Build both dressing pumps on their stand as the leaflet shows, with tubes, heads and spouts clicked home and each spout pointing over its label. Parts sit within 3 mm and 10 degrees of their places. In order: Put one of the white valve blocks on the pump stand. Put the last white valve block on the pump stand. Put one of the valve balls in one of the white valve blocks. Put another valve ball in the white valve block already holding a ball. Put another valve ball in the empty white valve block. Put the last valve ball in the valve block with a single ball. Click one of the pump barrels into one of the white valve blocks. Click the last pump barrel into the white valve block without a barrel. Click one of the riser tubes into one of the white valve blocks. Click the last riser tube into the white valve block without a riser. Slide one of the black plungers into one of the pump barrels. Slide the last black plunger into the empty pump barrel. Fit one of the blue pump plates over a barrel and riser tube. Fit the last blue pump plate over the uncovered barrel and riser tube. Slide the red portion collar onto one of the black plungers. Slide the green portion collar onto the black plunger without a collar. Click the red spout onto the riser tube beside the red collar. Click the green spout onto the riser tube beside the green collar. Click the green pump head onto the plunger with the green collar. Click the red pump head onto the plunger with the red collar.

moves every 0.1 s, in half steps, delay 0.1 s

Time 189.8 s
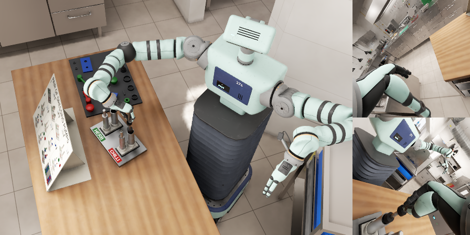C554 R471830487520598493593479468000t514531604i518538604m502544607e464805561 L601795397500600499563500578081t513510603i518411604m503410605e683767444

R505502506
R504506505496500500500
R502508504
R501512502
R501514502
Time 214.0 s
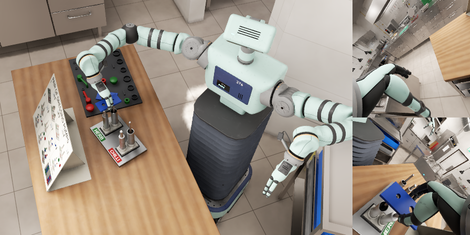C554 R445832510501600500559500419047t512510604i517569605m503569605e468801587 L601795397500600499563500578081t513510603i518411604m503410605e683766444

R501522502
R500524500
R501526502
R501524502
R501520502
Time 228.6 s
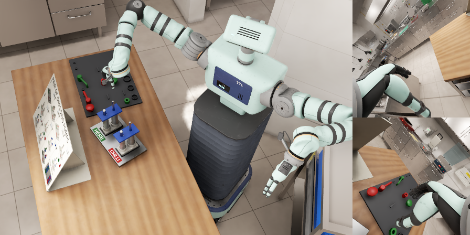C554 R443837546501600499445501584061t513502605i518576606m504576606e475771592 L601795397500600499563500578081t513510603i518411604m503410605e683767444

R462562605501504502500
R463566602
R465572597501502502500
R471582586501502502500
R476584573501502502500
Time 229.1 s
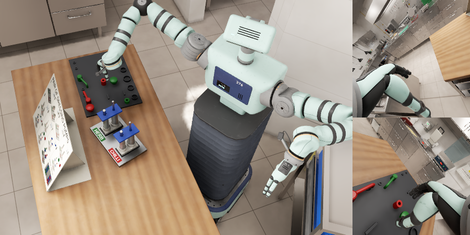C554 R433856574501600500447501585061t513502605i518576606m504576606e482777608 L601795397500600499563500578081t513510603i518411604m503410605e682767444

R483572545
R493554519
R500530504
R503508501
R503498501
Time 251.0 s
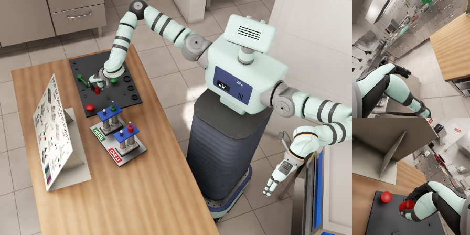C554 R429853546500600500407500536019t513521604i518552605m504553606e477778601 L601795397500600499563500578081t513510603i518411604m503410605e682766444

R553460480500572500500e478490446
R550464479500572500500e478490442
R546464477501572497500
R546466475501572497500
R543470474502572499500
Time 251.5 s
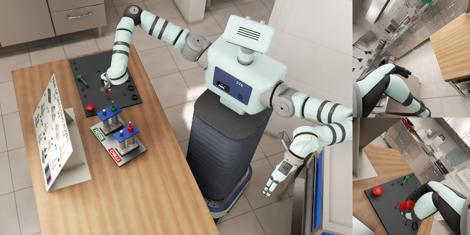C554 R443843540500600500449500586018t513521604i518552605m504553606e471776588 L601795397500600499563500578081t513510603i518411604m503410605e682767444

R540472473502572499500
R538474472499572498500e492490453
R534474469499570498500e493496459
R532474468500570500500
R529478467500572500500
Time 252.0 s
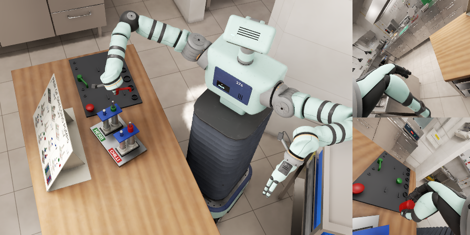C554 R453836532501600499513500599018t513521604i518552605m504553606e468775576 L601795397500600499563500578081t513510603i518411604m503410605e683767444

R527480468499570498500
R524480465499570498500e495512485
R523482463499570498500
R522482461499570498500
R519482460500570500500
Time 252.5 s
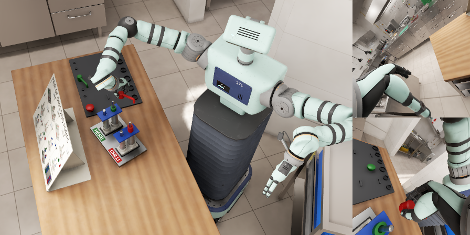C554 R460831522501600499572500569018t513521604i518552605m504553606e467779572 L601795397500600499563500578081t513510603i518411604m503410605e682767444

R515484460500570500500
R512488459498570501500
R511488456498570501500
R509488452497570499500
R506490451498570501500e498532505
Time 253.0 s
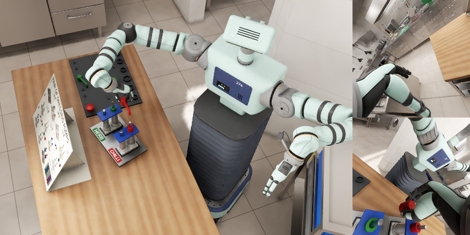C554 R464827510500600499600500510018t513521604i518552605m504553606e465787573 L601795397500600499563500578081t513510603i518411604m503410605e683767444

R505494449498570501500e498528510 Le500498500
R503496448496572502500e499518507
R500500447496572502500e499520507
R497500444498570501500
R494506443498570501500
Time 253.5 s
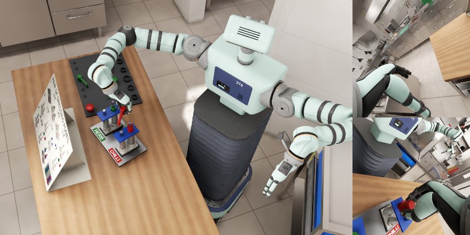C554 R465826495499600499584500446018t513521604i518552605m504553606e465793575 L601795397500600499563500578081t513510603i518411604m503410605e683767444

R492514444497568503500
R492522449497562503500
R494532463497544503500t503521493
R497538479499524503500
R499526492499510503500
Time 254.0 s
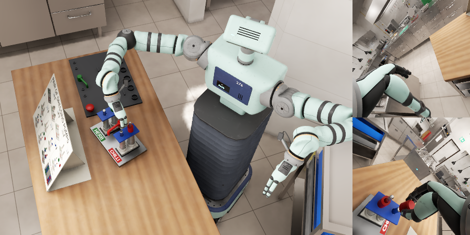C554 R463832481498600499541500409018t513521604i518552605m504553606e465797573 L601795397500600499563500578081t513510603i518411604m503410605e683767444

R500510500t502515496i499492497m500494497
hold
Ri499491497
hold
hold
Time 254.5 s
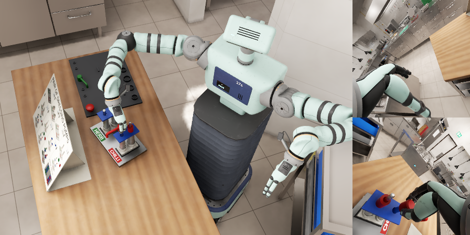C554 R462836480497600499537500407019t514521604i518553605m503553605e464799573 L601795397500600499563500578081t513510603i518411604m503410605e683767444

R502502499
R502508499
R503510501
R503508501t500515496
R501512502
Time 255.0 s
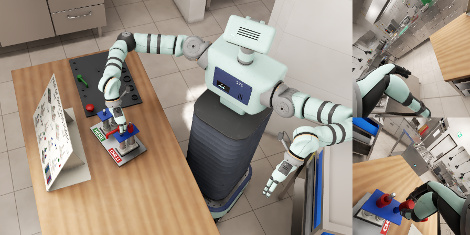C554 R463838480497600499537500407019t514521604i518553605m503553605e464800572 L601795397500600499563500578081t513510603i518411604m503410605e683767444

R502514504
R502510504
hold
hold
hold
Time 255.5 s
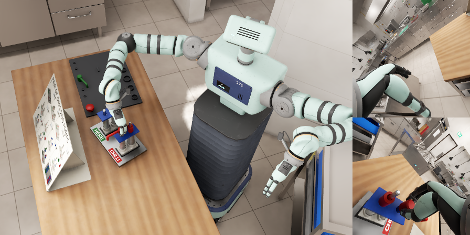C554 R463841480497600499537500407019t514521604i518553605m503553605e465801573 L601795397500600499563500578081t513510603i518411604m503410605e683767444

Rt499507498i500495499m500497499
R501498502t501500500i500499500m500499500
Rt500499500i500501500m500501500
Rt500499500i500502500m500502500
Rt500499500i500502500m500503500
R501494502t500498500i500503500m500503500
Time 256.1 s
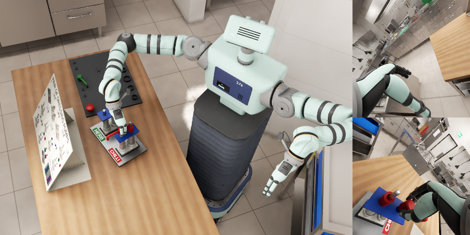C554 R463841480497600499537500407023t514519605i518554606m503554606e465801573 L601795397500600499563500578081t513510603i518411604m503410605e683767444

R501478502t499493500i500509500m500509500
R503462501i500510500m500510500
R504464498t499496500
R504474494
R507486481
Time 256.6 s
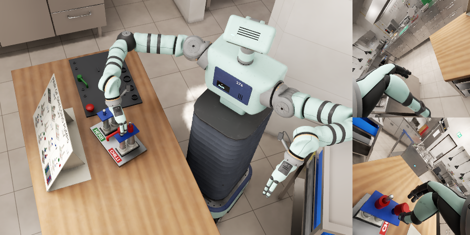C554 R463835479497600499537500407039t513513605i518565606m503565606e464799572 L601795397500600499563500578081t513510603i518411604m503410605e683767444

R511494471
R508500474
R505504487
hold
hold
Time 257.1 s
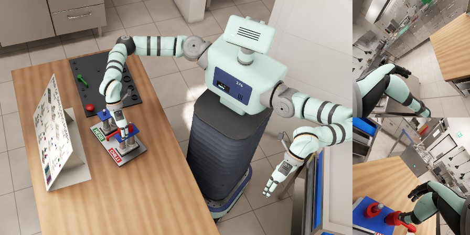C554 R464835473497600499537500407040t513513605i518566606m503566606e464799566 L601795397500600499563500578081t513510603i518411604m503410605e683767444

hold
hold
R497494512
R492492526
R491494533
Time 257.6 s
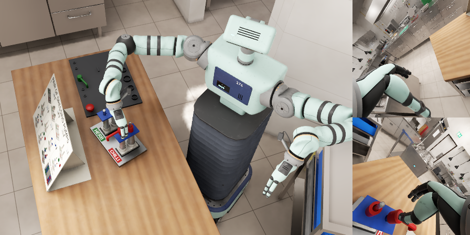C554 R464834475497600499537500407040t513513605i518566606m503566606e464799567 L601795397500600499563500578081t513510603i518411604m503410605e683767444

R492502530
R496518520
R499534507
R501528502
R502514499
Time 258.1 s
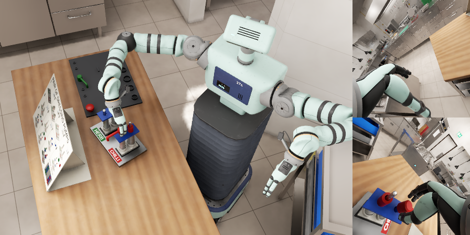C554 R462839480497600499537500407040t513513605i518566606m503566606e464800573 L601795397500600499563500578081t513510603i518411604m503410605e683767444

R503504501
hold
hold
hold
Rt500504500i500496500m500496500
Rt500506500i500494500m500494500
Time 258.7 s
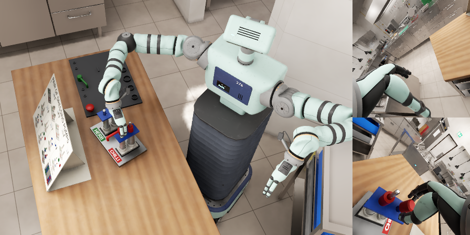C554 R462840480497600499537500407040t513513605i518566606m503566606e465801573 L601795397500600499563500578081t513510603i518411604m503410605e683767444

hold
Rt500505500i500494500m500494500
Rt500505500i500494500m500494500
Ri500494500m500494500
Rt499505500i500493500m500494500
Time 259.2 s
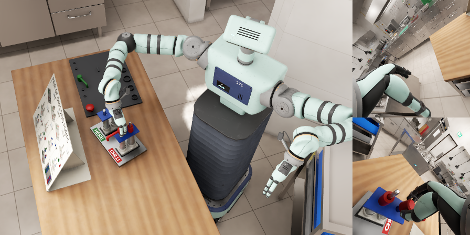C554 R462840480497600499537500407025t513520605i518557606m503558606e465801573 L601795397500600499563500578081t513510603i518411604m503410605e683767444

Rt499500500i500498500
Rt500506499i500496499m500498499
Rt501511497i499493497m501497498
Rt501516496i499491497m501496498
hold
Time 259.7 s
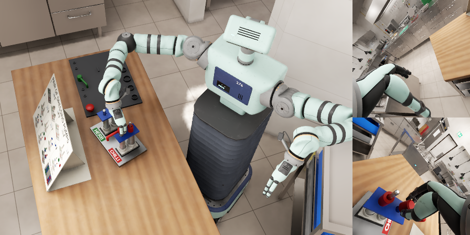C554 R462840480497600499537500407021t513521605i518554606m503554606e465801573 L601795397500600499563500578081t513510603i518411604m503410605e683767444

Rt501515496i500490497m500494498
hold
hold
R501496502500492500500
R501496502498486501500
R501496502498490501500
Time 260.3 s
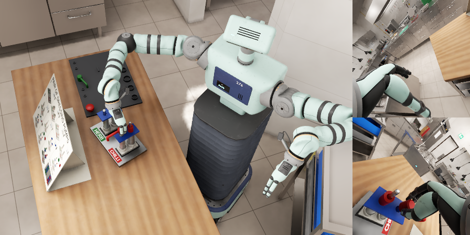C554 R462840480497600499541500409019t513522605i518554605m503554606e464801572 L601795397500600499563500578081t513510603i518411604m503410605e683767444

R501498502
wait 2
R501498502t501511497i499493498m500496499
Rt500504499i500497499m500499499
Rt500499500i500501500m500501500
Rt500499500i500501500
Rt500498500i500502500m500502500
R501496502t500498500i500502500m500503500
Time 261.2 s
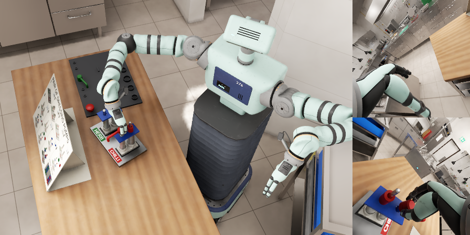C554 R462840480497600498543500410022t513521605i518555606m503555606e464801572 L601795397500600499563500578081t513510603i518411604m503410605e683767444

R501480502t500495500i500507500m500507500
R501462502t500492500i500510500m500510500
R503464501t500494500
R505474496
R511486480i499501500m500501500
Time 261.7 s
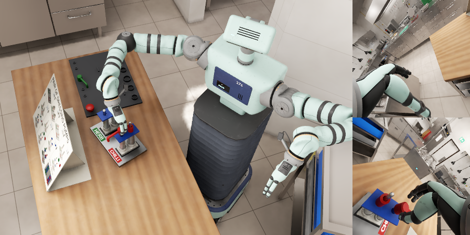C554 R462835480497600498543500410039t513513605i518565606m503565606e464799572 L601795397500600499563500578081t513510603i518411604m503410605e683767444

R515496469
R513500475
R508502488
R505500498500500500500
R501498502
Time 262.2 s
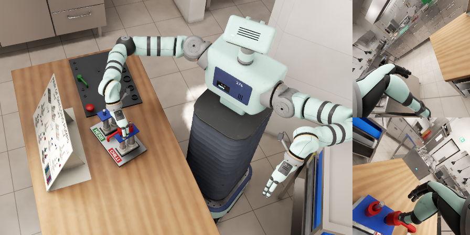C554 R465834474497600499543500410040t513512605i518565606m503566606e464800566 L601795397500600499563500578081t513510603i518411604m503410605e683767444

hold
hold
R501500502
R501504502
R502506504
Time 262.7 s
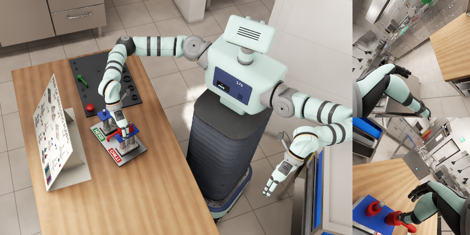C554 R465835474497600499543500410040t513512605i518565606m503566606e464800566 L601795397500600499563500578081t513510603i518411604m503410605e683767444

R504508505
R503512503t499501500
R501520502
R498526501
R496530500
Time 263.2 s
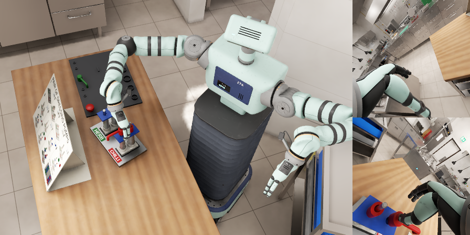C554 R466836474496600499543501410042t512511604i518565606m503566606e464800566 L602795397500600499563501578081t513510603i518411604m503410605e683767444

Rt502503500
hold
R493528499t503504501
Rt503505501
R495526502t503506501
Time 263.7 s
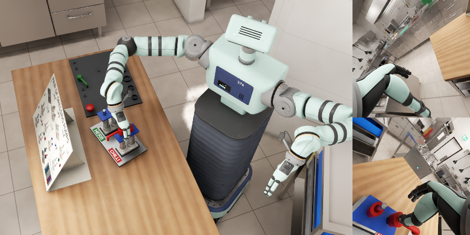C554 R466836474495600500543502410043t511510604i518565606m503566606e464800565 L602795397500600499563501578081t513510603i518411604m503410605e682767444

R497516503
R497506503
R496496502t503505501
R495488502t503505500
R493486514
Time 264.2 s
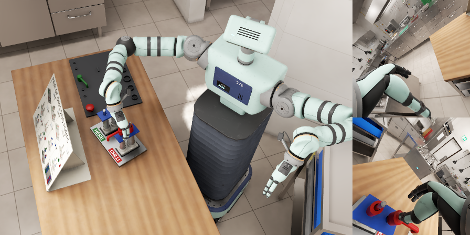C554 R465836474496600500543502410039t514514605i518565606m503566606e464800565 L601795397500600500563500578081t513510603i518411604m503410605e682767444

R494486525t500499500
R492490530t498497500
R489500529t498496500
R495520518
R501536506
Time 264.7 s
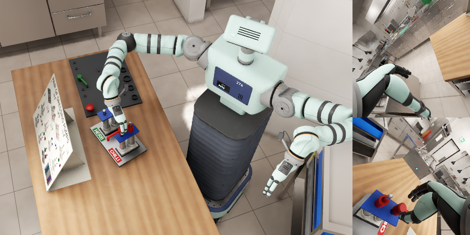C554 R462835480497600498543500410039t513514605i518565606m503566606e464799571 L601795397500600499563500578081t513510603i518411604m503410605e683767444

R502532504
R501516502
R503504501
hold
hold
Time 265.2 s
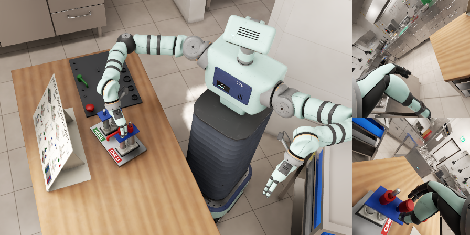C554 R462841480497600499543500410040t513513605i518565606m503566606e464801572 L601795397500600499563500578081t513510603i518411604m503410605e683767444

hold
Rt500504500i500496500m500496500
Rt500506500i500494500m500494500
Ri500494500
Rt500505500i500494500m500494500
Rt500505500i500494500m500494500
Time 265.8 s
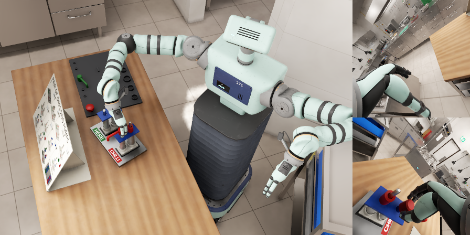C554 R463841480497600499543500410030t513517605i517560606m503561606e464801572 L601795397500600499563500578081t513510603i518411604m503410605e683767444

Rt500505500i500493500m500494500
Rt500505500i500493500m500494500
Rt500500499i500498500m500494500
Rt500505499i500495499m500498499
Rt501514496i500490497m501497498
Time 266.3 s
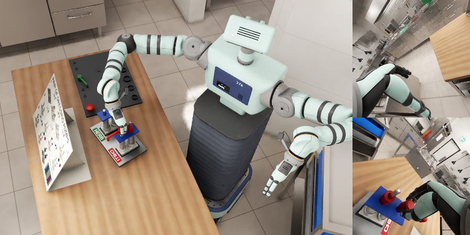C554 R463841480497600499543500410021t513520605i518554606m503553606e464801572 L601795397500600499563500578081t513510603i518411604m503410605e683767444

Rt502522493i499486495m501495497
hold
Rt502521494i499486495m500493498
R501494502m500493497
R501492502t502521493
hold
Rt502523492i499484494m501493497
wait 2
R501496502t501512497i499492497m500496498
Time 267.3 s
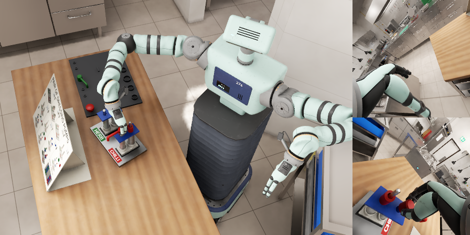C554 R462841480497600499543500410018t513522605i518553606m504553605e464801572 L601795397500600499563500578081t513510603i518411604m503410605e683767444

R501498502t500500499i499500500m499500500
Rt500499500i500501500m500501500
Rt500499500i500501500m500502500
Rt500499500i500502500m500502500
R502494504t500498500i500503500m500503500
R501472508500496500500t500492500i500510499m500508500
R500448520500490500500t500488500i500514499m500513500
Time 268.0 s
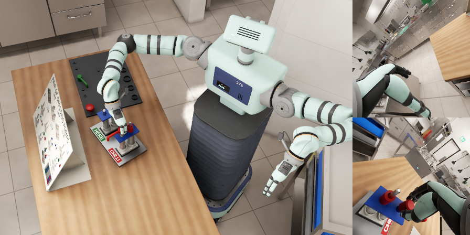C554 R462840480497600499543500410024t513519605i518556606m503556606e464801572 L601795397500600499563500578081t513510603i518411604m503410605e683767444

R496440554500474500500t500491500i500511500
R493444591500454500500t500496500i500506500
R486464614502440499500i500501500
R479486624502432499500
R472502623502430499500
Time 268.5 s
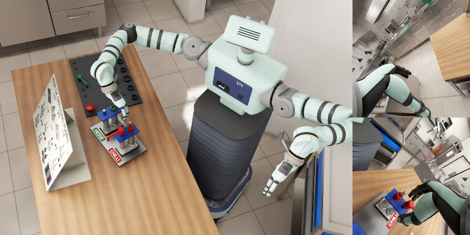C554 R461828497497600498569500428047t513509605i518569606m503569606e466793582 L601795397500600499563500578081t513510603i518411604m503410605e683767444

R467512621504428498500
R461520617504428498500
R457524614504430498500
R452530612504430500500
R447534610503430501500
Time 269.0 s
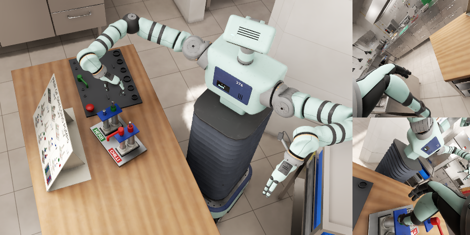C554 R451832529500600497599500486047t513509605i518569606m503569606e469787589 L601795397500600499563500578081t513510603i518411604m503410605e683767444

R442536603503430501500
R436540602505428502500
R430542598505428502500
R426544593503430503500
R422548588503432503500
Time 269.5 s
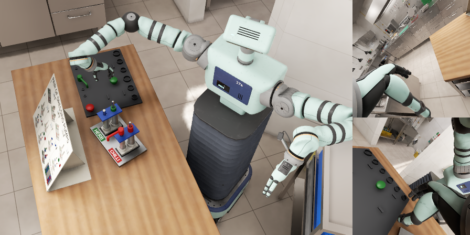C554 R434843557501600498587500549047t513509605i518569606m503569606e469785588 L601795397500600499563500578081t513510603i518411604m503410605e683767444

R418550586503432503500
R413552579502434504500
R413554575502436504500
R416560567502440504500
R423562557502446505500
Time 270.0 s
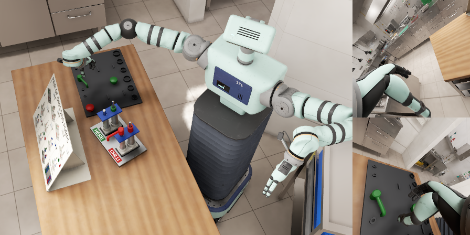C554 R411857579502600499543501590047t513509605i518569606m503569606e467792583 L601795397500600499563500578081t513510603i518411604m503410605e683767444

R448556539502464505500
R472546521502480504500
R489528509
hold
hold
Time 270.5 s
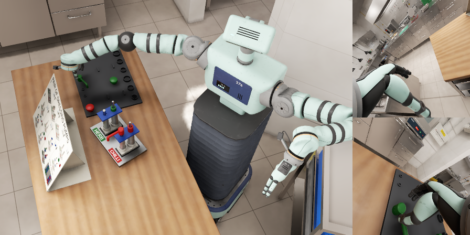C554 R399871588501600499516501599047t513509605i518569606m503569606e465804577 L601795397500600499563500578081t513510603i518411604m503410605e683767444

hold
hold
R502506499t500503500i500497500m500497500
R502516499t500505500i500495500m500494500
R503526501t500505500
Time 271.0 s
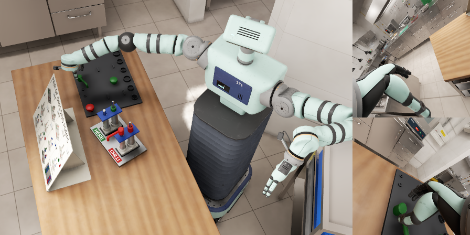C554 R399872588500600500515500599046t513510605i518569606m503569606e465805577 L601795397500600499563500578081t513510603i518411604m503410605e683767444

R503530501t500505500i500495500m500494500
R503524501t500504500i500494500m500494500
R503512501t500504500i500494500m500494500
Rt500505500i500494500m500494500
Rt500505500i500494500m500494500
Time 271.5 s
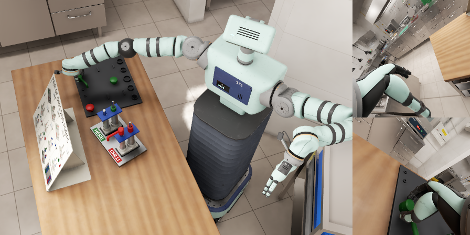C554 R398879588500600500515500599030t513517605i518560606m503559606e466810573 L601795397500600499563500578081t513510603i518411604m503410605e683767444

R503496501t500505500i500494500m500494500
Rt500505500i500494500m500494500
Rt500502499i500498499m500498499
Rt500510497i500495498m500497498
Rt501518495i499490496m500495497
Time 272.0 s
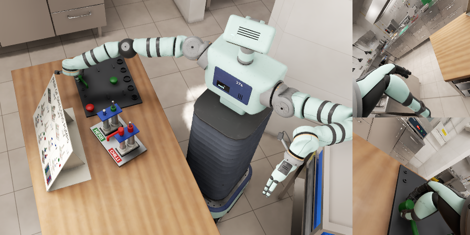C554 R399879588500600500515500599021t513520605i518554606m503553606e466811573 L601795397500600499563500578081t513510603i518411604m503410605e683767444

R503492501t502522493i499487496m500493497
R506470499500502500500
R513442494500506500500i499486495m501492497
R535420475500520500500
R560410457500534500500
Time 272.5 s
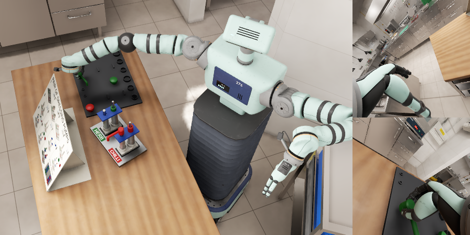C554 R400871586500600500519500598018t513522604i517554605m503553605e465805577 L600795397500600499563500578081t513510603i518411604m503410605e683767444

R576412441499546498500
R582420430499554498500
R582428419498558496500
R578434412498562496500
R574438402498564496500
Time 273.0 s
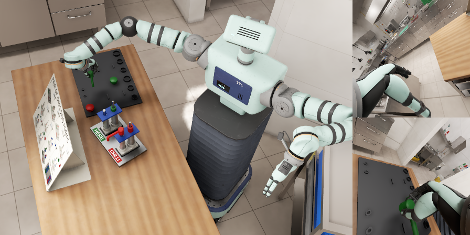C554 R418851570499600500556501583018t513522604i517553605m503553605e467787584 L601795397500600499563500578081t513510603i518411604m503410605e682767444

R569442396498564496500
R562446390498566496500
R553450386498568496500
R545458381497568497500
R536464376497566499500
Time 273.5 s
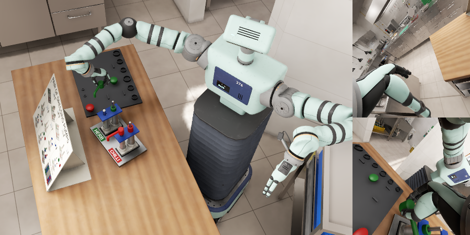C554 R436835538500600499596501529018t513522604i517553605m503553605e467785579 L601795397500600499563500578081t513510603i518411604m503410605e683767444

R527476376497564499500e488538449
R519488382497560497500
R511508414497544497500
R505526449497526499500t500520493
R502522479498512501500
